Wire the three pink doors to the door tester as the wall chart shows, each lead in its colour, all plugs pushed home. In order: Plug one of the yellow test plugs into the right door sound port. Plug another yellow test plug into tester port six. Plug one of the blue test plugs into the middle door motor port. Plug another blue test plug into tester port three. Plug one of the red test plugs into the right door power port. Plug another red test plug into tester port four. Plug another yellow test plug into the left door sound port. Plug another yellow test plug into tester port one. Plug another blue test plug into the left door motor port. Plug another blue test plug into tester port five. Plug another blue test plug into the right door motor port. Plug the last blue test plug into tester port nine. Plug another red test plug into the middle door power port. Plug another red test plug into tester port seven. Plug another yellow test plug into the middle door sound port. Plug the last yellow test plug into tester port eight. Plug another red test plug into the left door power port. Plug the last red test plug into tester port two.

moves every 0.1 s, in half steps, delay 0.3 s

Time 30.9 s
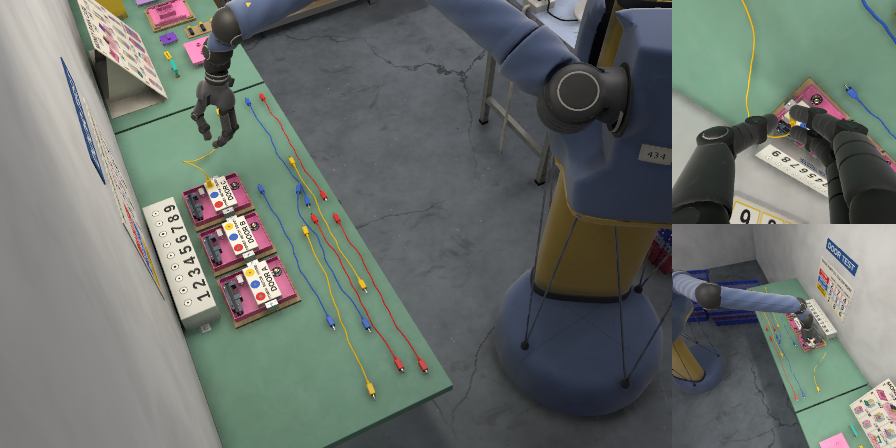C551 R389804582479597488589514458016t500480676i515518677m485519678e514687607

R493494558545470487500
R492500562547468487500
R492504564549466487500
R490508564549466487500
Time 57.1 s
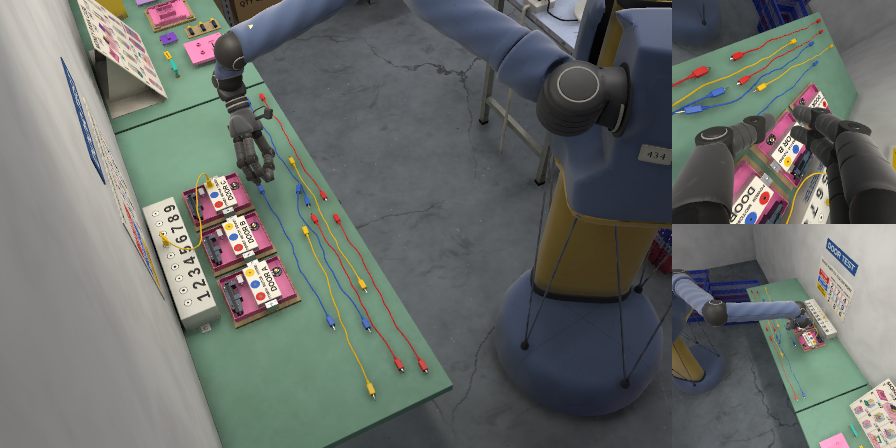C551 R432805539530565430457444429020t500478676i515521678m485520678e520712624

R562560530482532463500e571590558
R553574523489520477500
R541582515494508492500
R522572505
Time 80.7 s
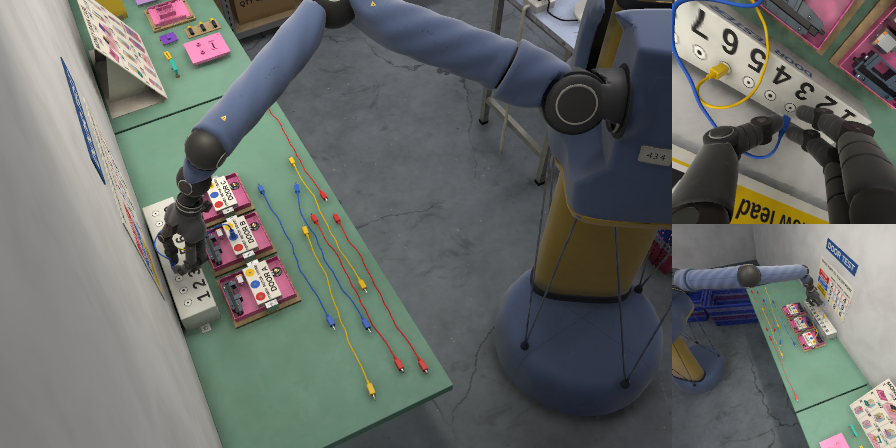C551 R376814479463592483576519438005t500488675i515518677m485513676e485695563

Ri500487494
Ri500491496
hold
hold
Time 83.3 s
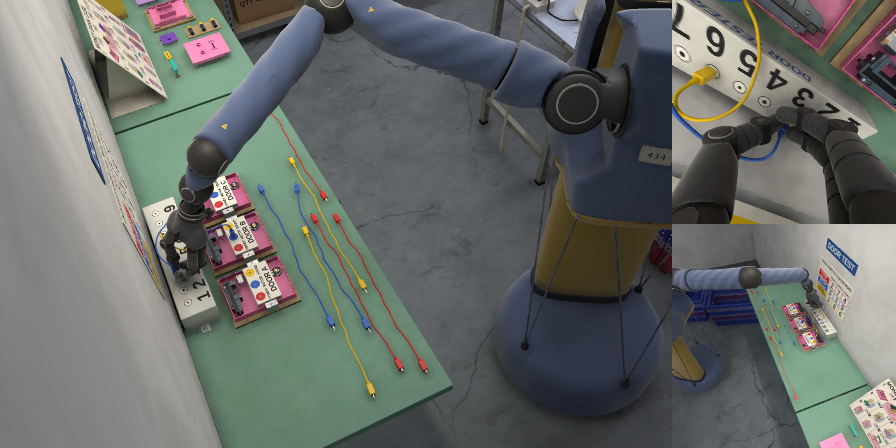C551 R376821479463591482576519438000t500487674i515499669m485513675e484699562

R502520498
R500520498
hold
R500514500
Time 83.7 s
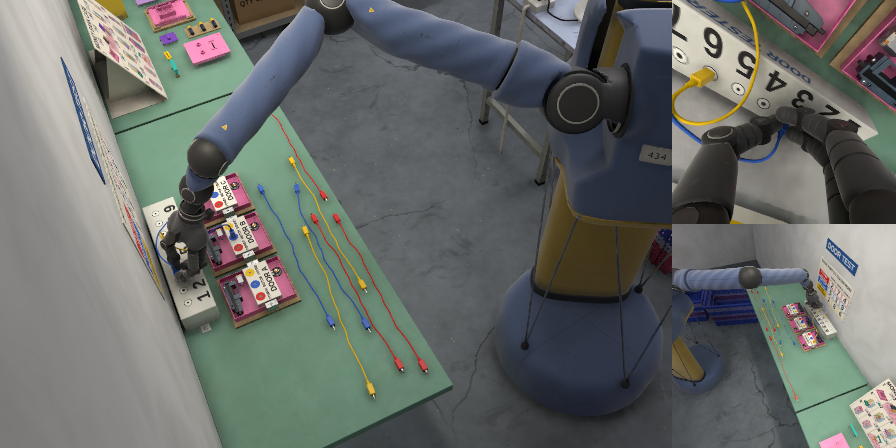C551 R376822479464591482576518438000t500487674i515499669m485512675e483700562

hold
hold
R502504500t500506497i500499499m500491496
R504492502500500500500t500499500i500499500m500499500
R508478504t500499500i500502500m500501500
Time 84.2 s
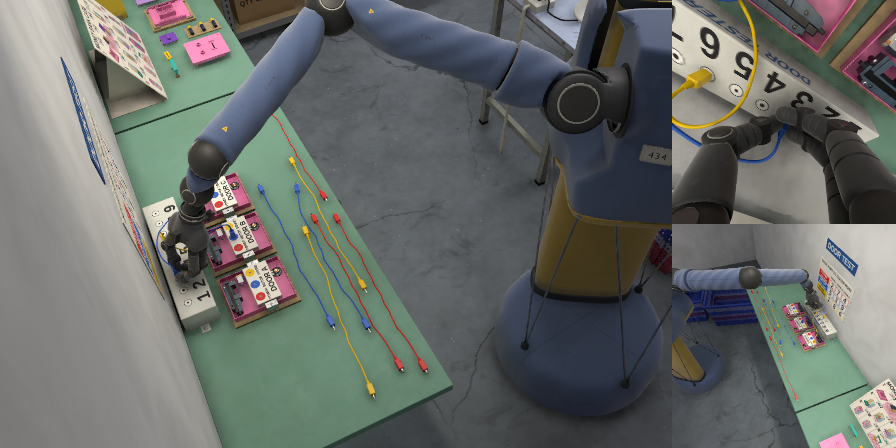C551 R376822479463591482576518438000t500488674i515499669m485512675e483700562

R516458507t500498500i500503500m500502500
R527430514
R541412524498500498500t500497501i500507503m500502501e526462534
R558414540496504492500t500495501i500512506m500503502e533460544
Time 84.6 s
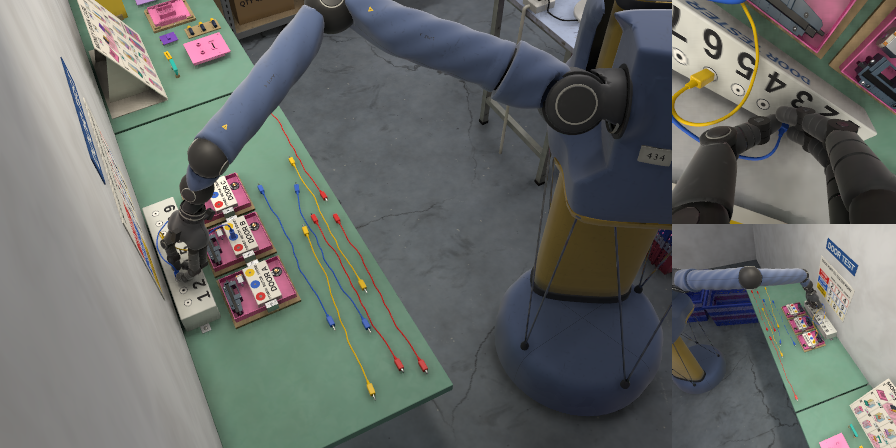C551 R377819479464591482576518438000t500486674i515500669m485514675e485697564

R569428554495512484500t500495502i500514507m500504502e535466548
R569448558492520471500t500496502i500512506m500503502e528480542
R567468558488526461500t500497501i500508503m500503501
R565484558487530455500i500505502m500502501
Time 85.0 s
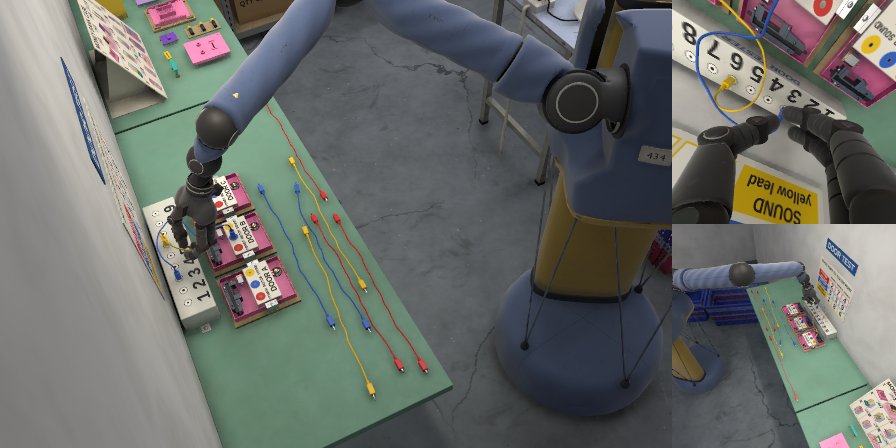C551 R389802487467593481574513434011t500481675i515511674m485517677e494686575

R567490558485532455500t500499500i500503501
R567494558485532455500i500502501
R567498560487530455500
R567500560487530453500
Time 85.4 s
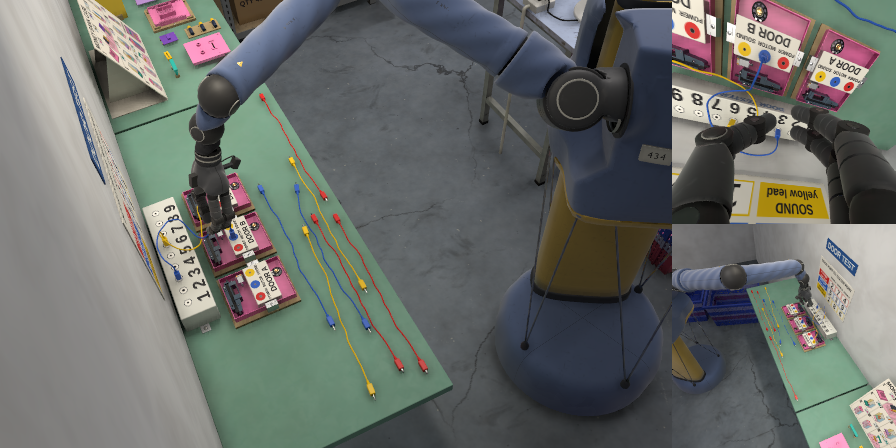C551 R401798498487597477561490422018t500478676i515519677m485520678e498684582

R567504560485530453500
R567510560485530455500
R565512560487530455500
R567514560487530455500
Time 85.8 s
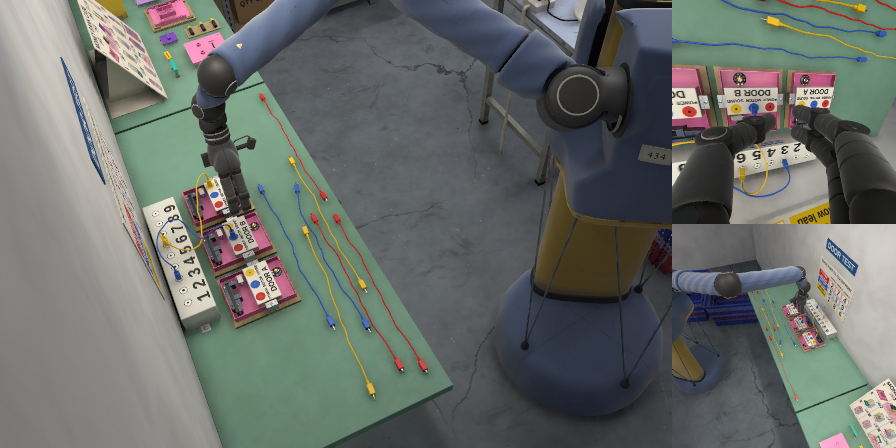C551 R418798512514593465531463412019t500478676i515520678m485520678e504689595

R565516558485530455500
R565520558485530455500
R565522558487530455500
R565526558487530455500
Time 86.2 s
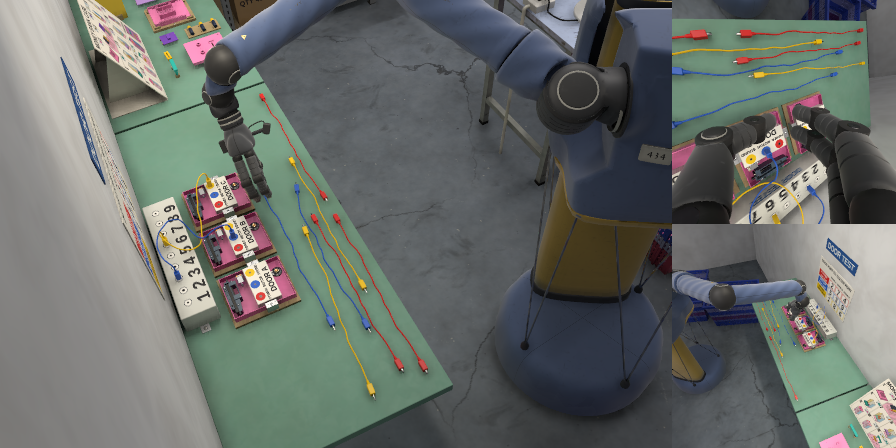C551 R432801525532581450497449414019t500478676i515520678m485520678e509698608

R563530558487530455500
R563534558485530455500
R561538556485530457500
R561548556486528459500
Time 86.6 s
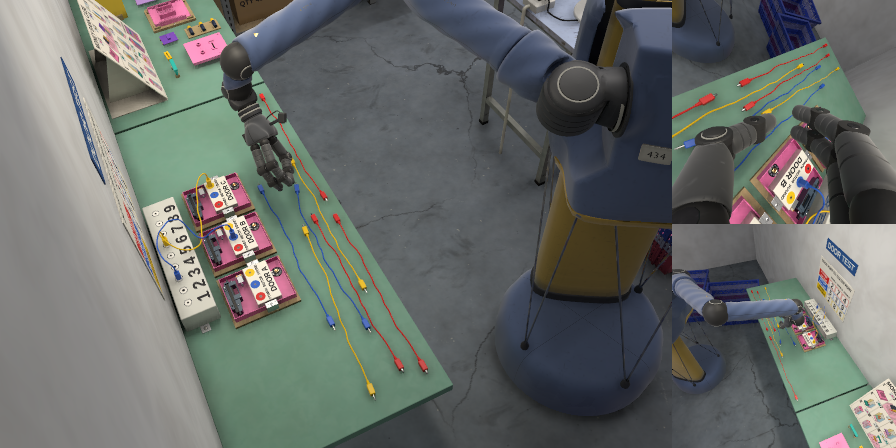C551 R445807537542563434461447425019t500478676i515520678m485520678e517712621

R561560554490524465500e540566538
R553572545493514478500e523540521
R540576532e500528504
R521564515e485524489
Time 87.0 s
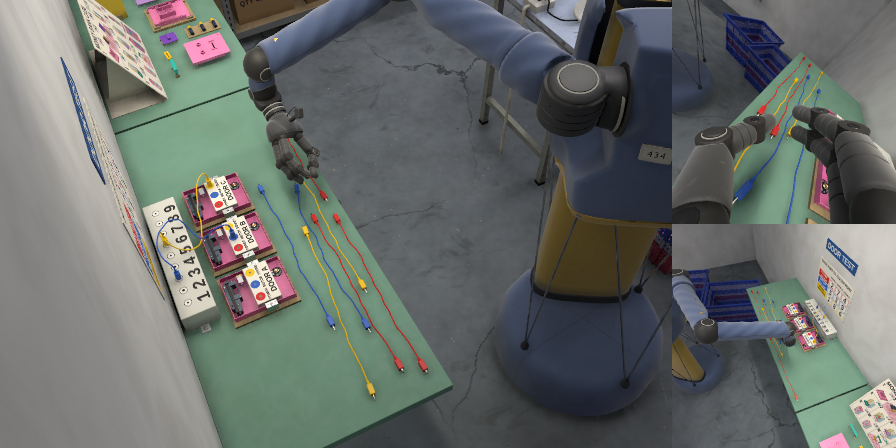C551 R458817550542543420432456441019t500478676i515520678m485520678e529729634

R508546504502500500500e481518485
R504522500
hold
hold
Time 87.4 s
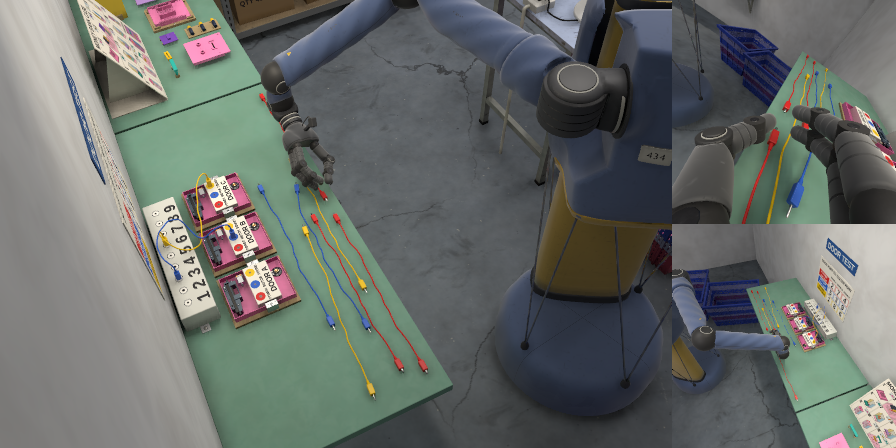C551 R463830554542539418429458444019t500478676i515520678m485520678e531734636

hold
hold
hold
R500498494
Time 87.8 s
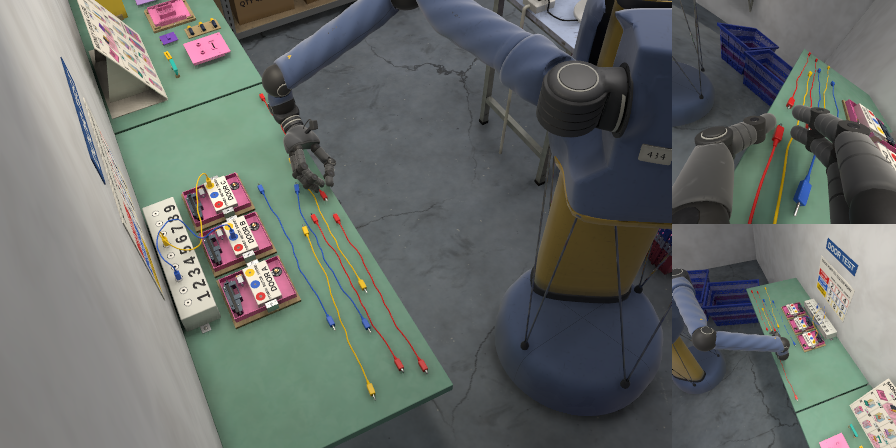C551 R463832555541540418429458443019t500478676i515520678m485520678e531735635

R500500492
hold
R502498496
hold
hold
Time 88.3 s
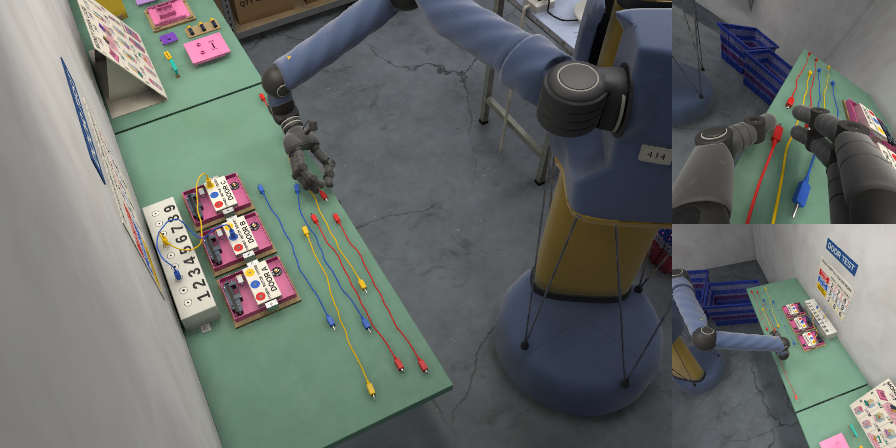C551 R463832554541540418429458443019t500478676i515520678m485520678e530736635

R500506498500498500500t500502500i500498500m500498500
R498514498502494502500t500503499i500498499m500498499
R498518498t500502500i500498500m500498500
R500518498t500504499i500497499m500497499
R502514498t500500501i500500501m500500501
R502510498t500503499i500498499m500498499
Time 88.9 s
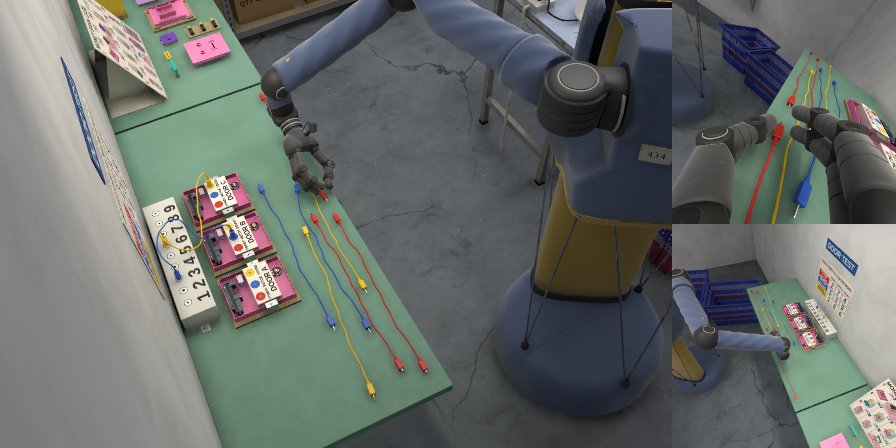C551 R463834554543541420431458441016t500480676i515519678m485519678e527735633

R502506496t500498501i500501501m500501501
R502504496
Rt500498501
hold
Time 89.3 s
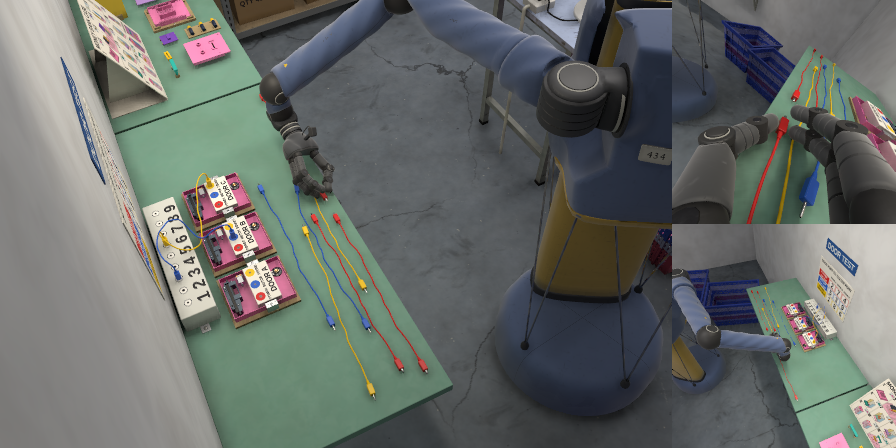C551 R463838554543541420431458441012t500482676i515517677m485517677e526736632

R500500498500500500500t500497502
Rt500496502
hold
Rt500499501i500508500m500494500
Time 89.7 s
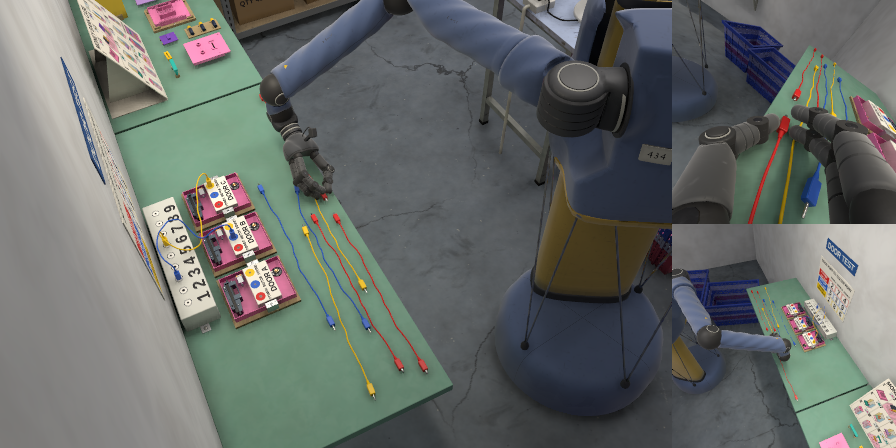C551 R463838554543541420431458441013t500483676i515518678m485519678e526736632

hold
Rt500498501
Rt500497501
Rt500496501m500497499
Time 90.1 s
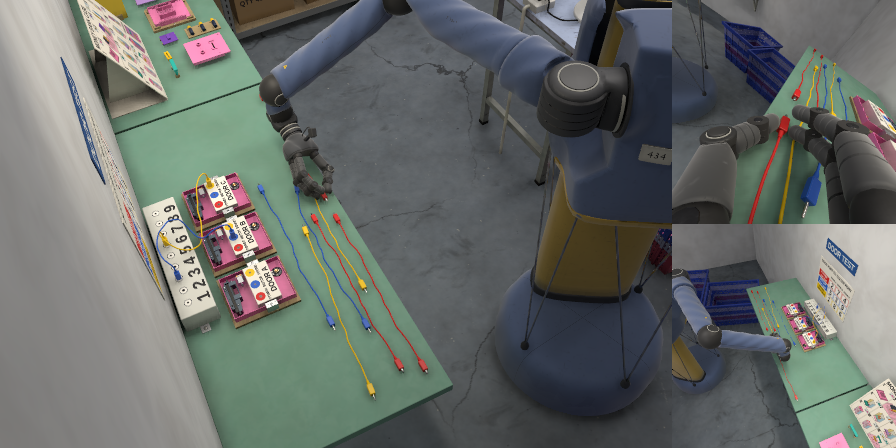C551 R463838554544540420431458441013t500483676i515523678m485515679e525736632

Rt500495501m500496498
Rt500494502m500495498
Rt500494502m500495498
Rt500494502
hold
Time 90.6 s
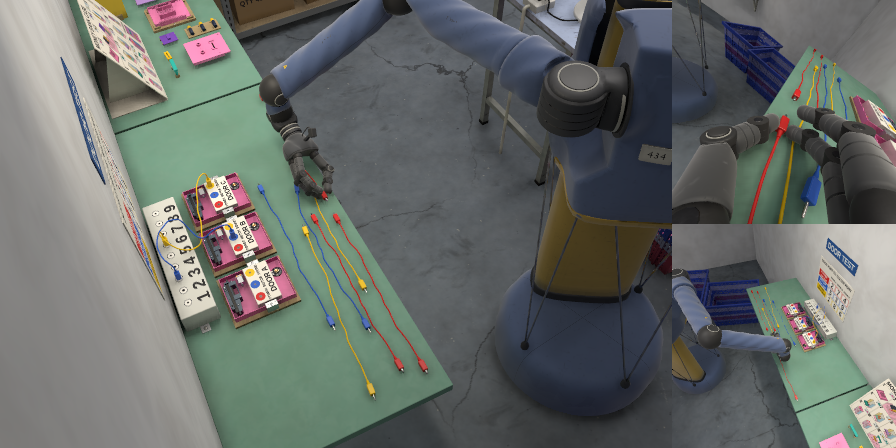C551 R462838554544540420431458441014t500483676i515526678m485513678e525736632

Rt500494502m500497499
Rt500494503m500498500
Rm500499500
Rt500508500m500490495
Rt500522489m500485493
R502502496
Rt500518490
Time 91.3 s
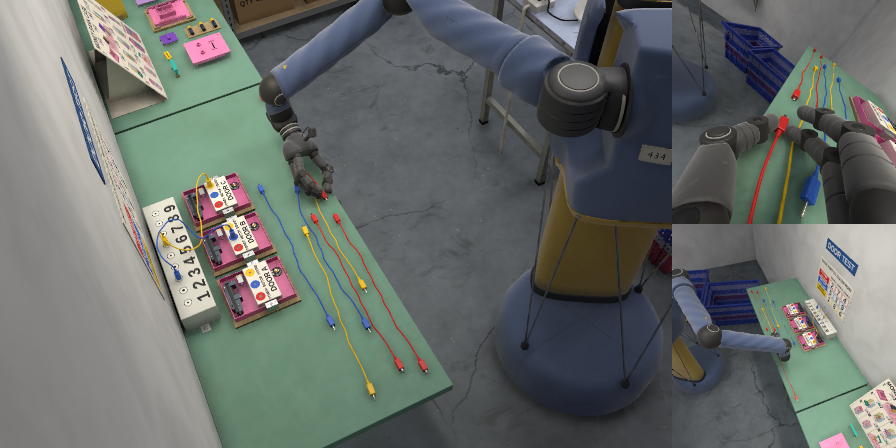C551 R462838554544540420431458441014t500482677i515526678m485512678e525736632

Rt500513493m501482493
Rm501481492
Rm501481492
Rt500511495m501481492
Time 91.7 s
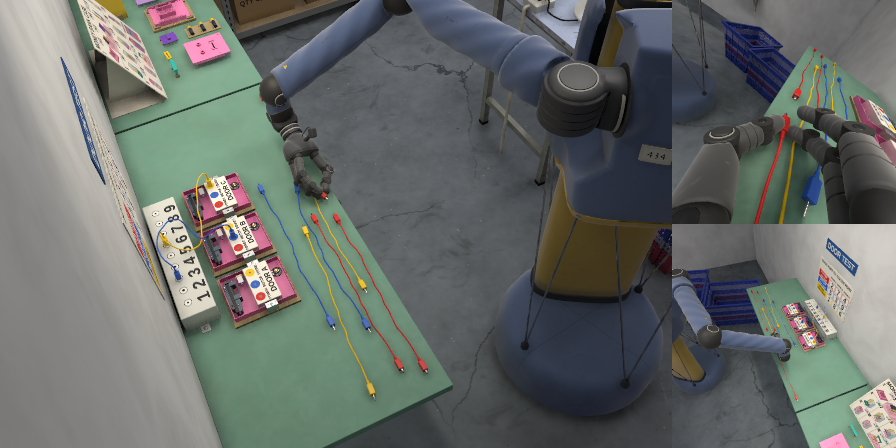C551 R462838554543541420431458441008t500490674i515526678m485515678e526736632

Rm502481492
hold
hold
R498476496502498502500
R494452496502496508500
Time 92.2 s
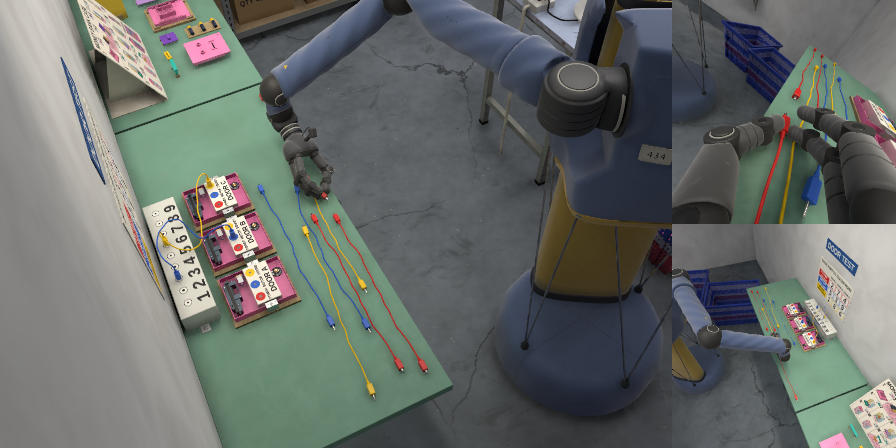C551 R462838554543541420431458441008t500489674i515526678m485514678e526736632

R486438493505486522500
R476434493510476535500
R467436488513472543500
R459442487513470547500
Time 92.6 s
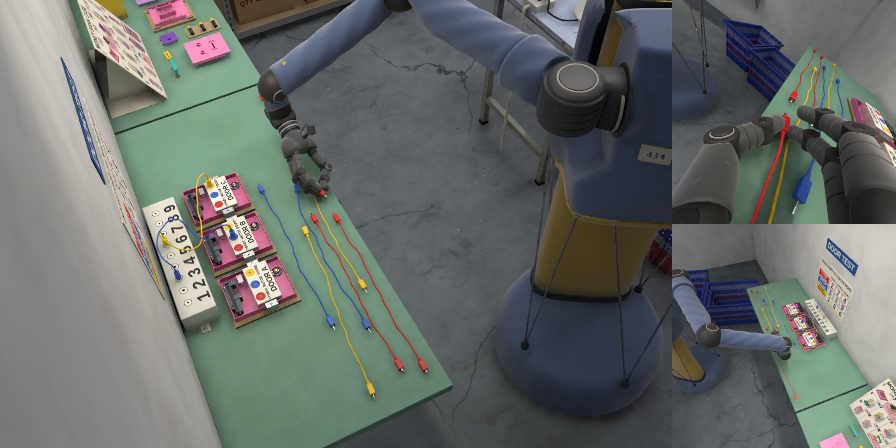C551 R461832554543544421434455439008t500489674i515526678m485515678e526729632

R453448489513468549500
R449452489513468551500
R447458489513468549500
R445462489513470549500
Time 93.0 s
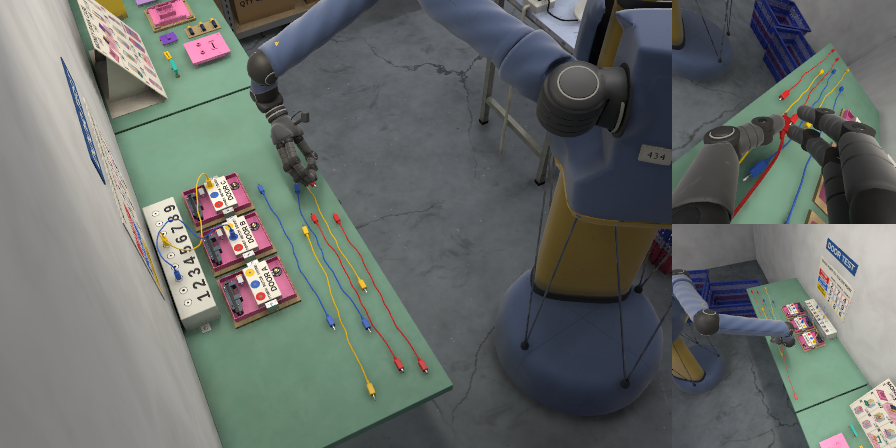C551 R454821553542562434461446425008t500489674i515526678m485514678e523712626

R443466489511470551500
R441470488511468551500
R439474488513470551500e499466482
R439478488513470551500e503476490
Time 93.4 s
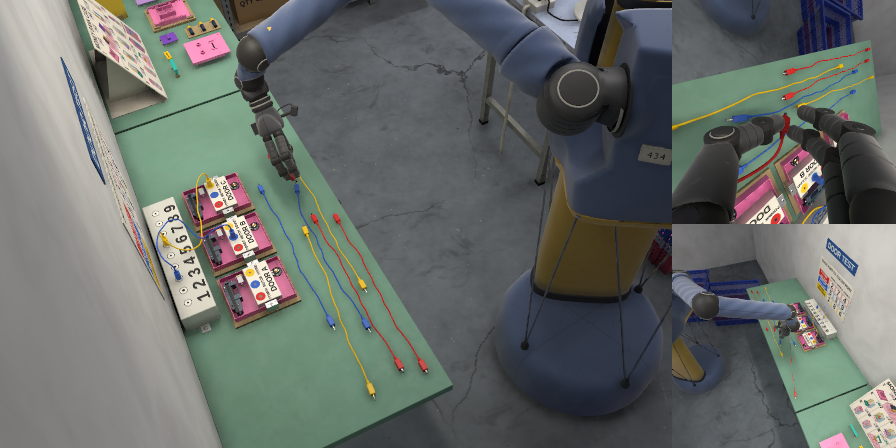C551 R440813551528583451506448415009t500489674i515526678m485515678e522691617

R438482492513470551500
R436486490513470551500
R436492490513470551500
R434496490513470551500
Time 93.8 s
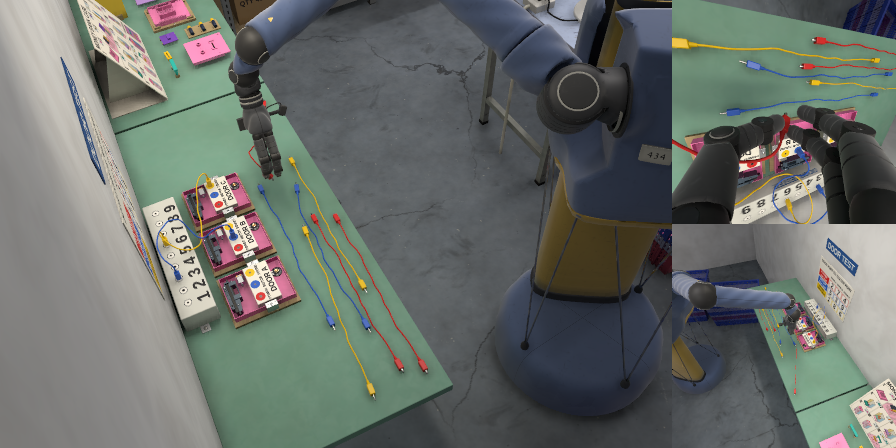C551 R428809549509592462539462416009t500489674i515526678m485514678e523684615

R430504490513470551500
R427514488511472547500
R427538486506484530500
R431558486501496514500
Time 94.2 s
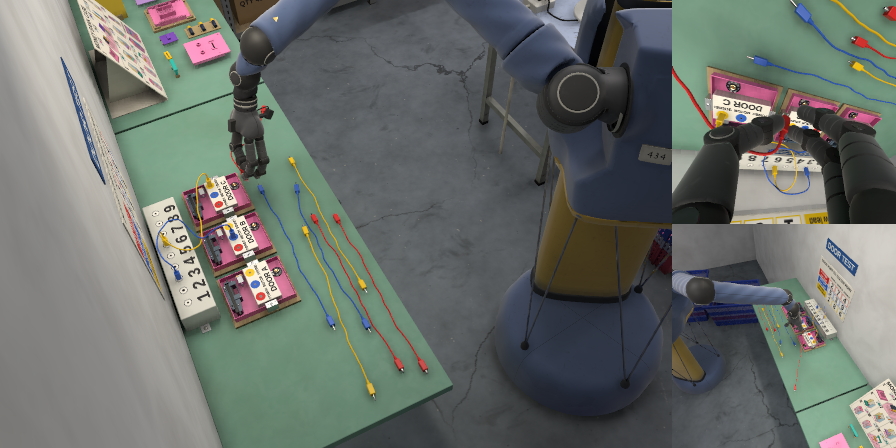C551 R411807547479593471569493428009t500489674i515526678m485515678e524680613

R453560489
R478548495
R498522500
R504504498
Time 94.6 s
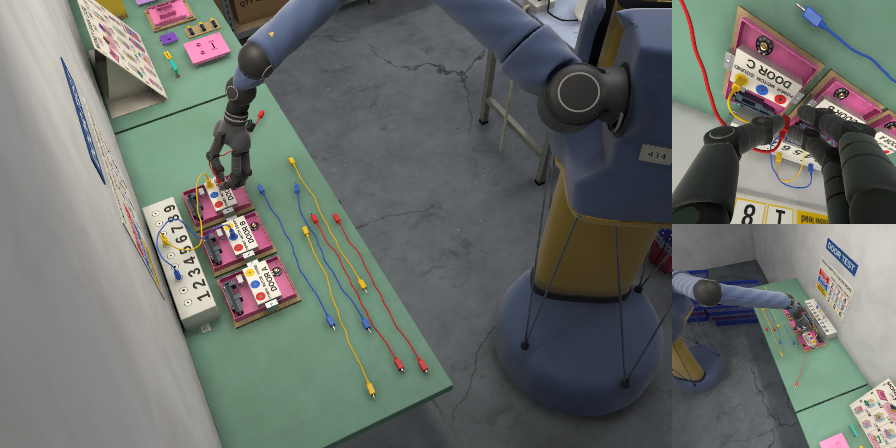C551 R395817544466590472577509436009t500489674i515526678m485514678e515688609

hold
R500498498
hold
hold
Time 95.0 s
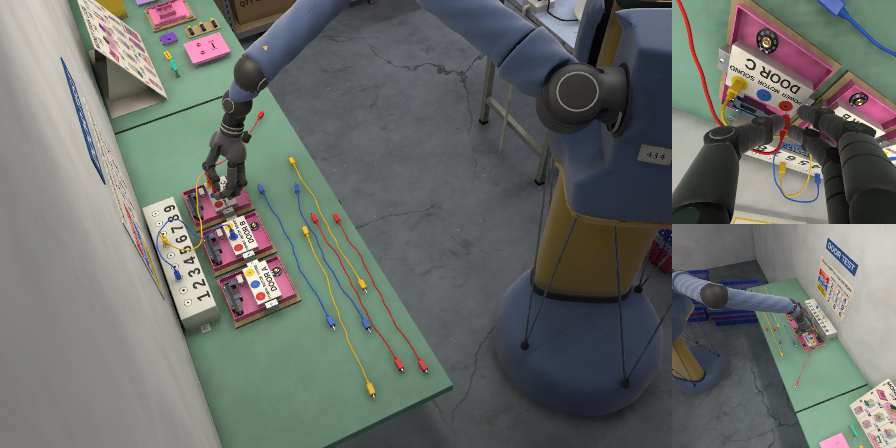C551 R394821544465589472576509436009t500489674i515526678m485515678e514690609

R502498500
hold
hold
hold
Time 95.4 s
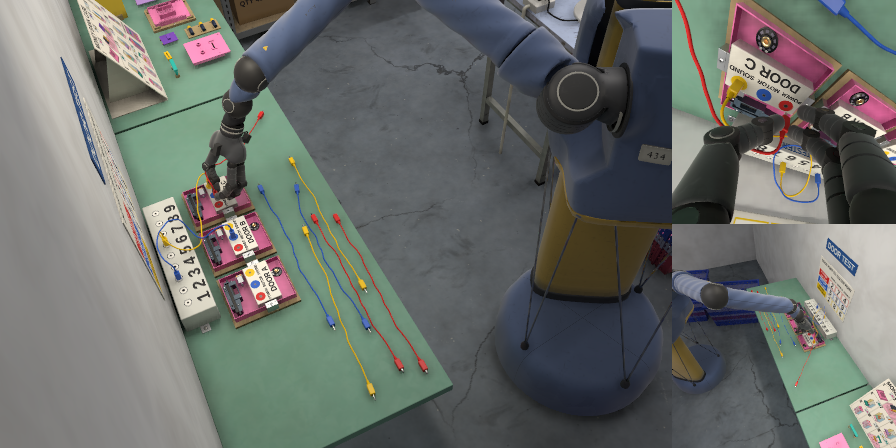C551 R393822544465589472576509436009t500489674i515526678m485515678e514691609

Ri500488498
Ri500485495
Ri500485495
Ri500485494
Ri500486494
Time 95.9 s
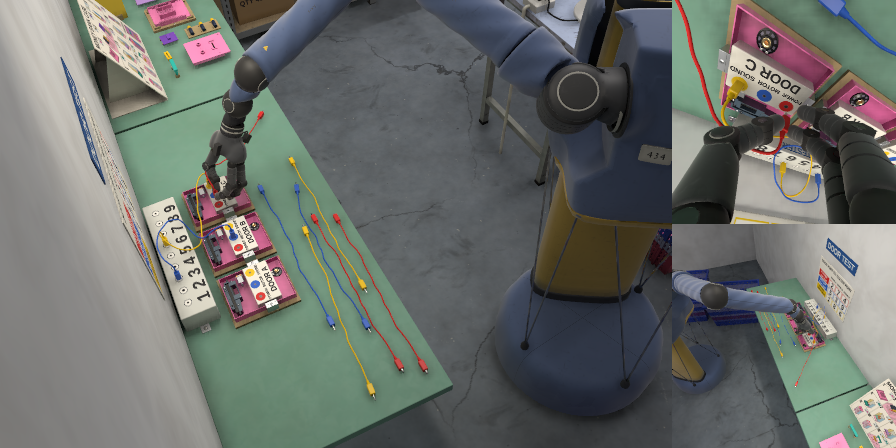C551 R393822544465589472576509436006t500489674i515521678m485515678e514691609

Ri500487494
Ri500491496
hold
hold
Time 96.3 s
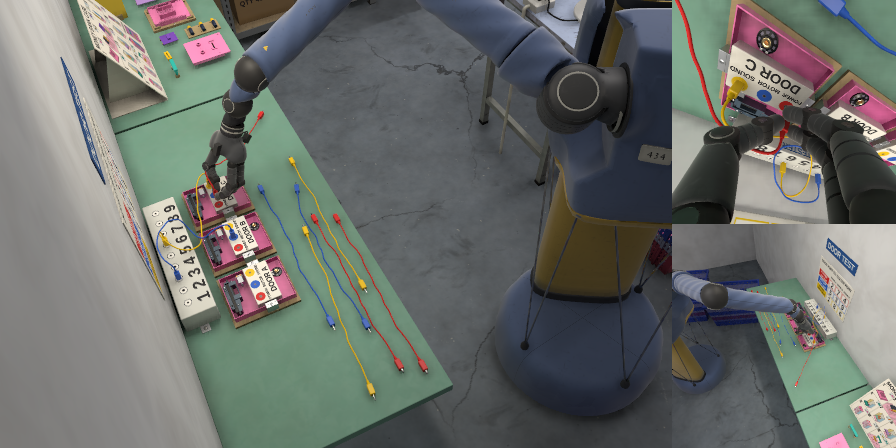C551 R393822544465589472576509436000t500489674i515503671m485514678e514691609

hold
hold
R502496498
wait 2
R502502498
R502508500500500502500
R502510500
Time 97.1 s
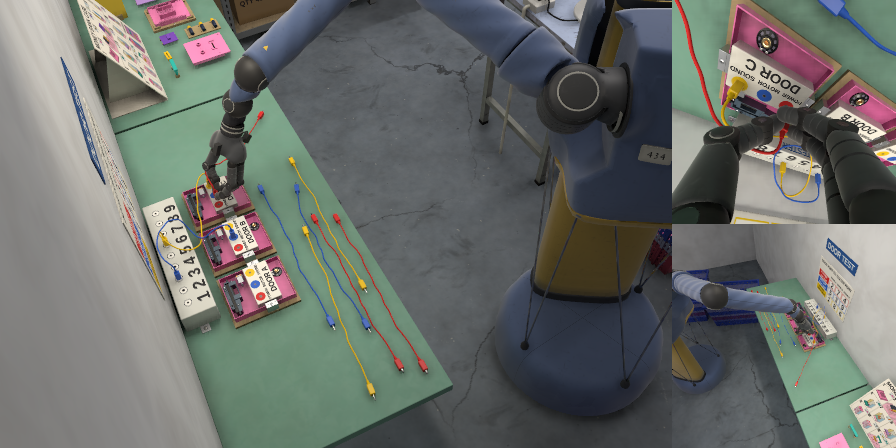C551 R394822544465589472576509436000t500489674i515500670m485514678e514691609

R502508498
R502506496
R500506498
R498504498
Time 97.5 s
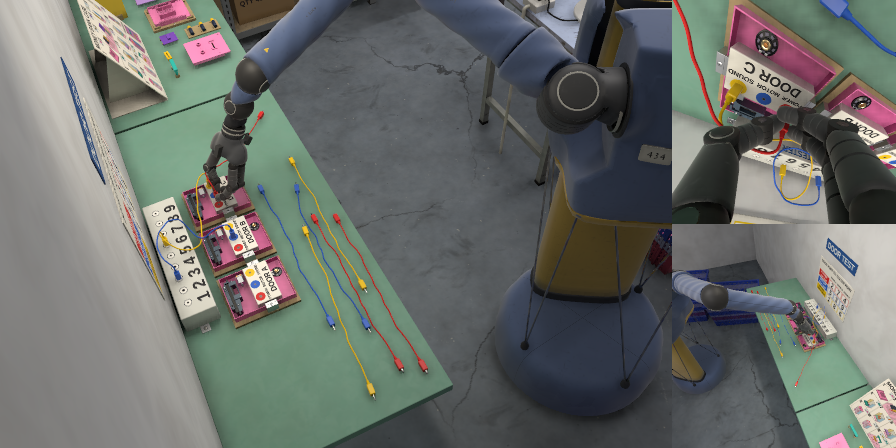C551 R393824544464589472576510436000t500489674i515500670m485514678e514692609

R498504498
R500504498
R502504498
hold
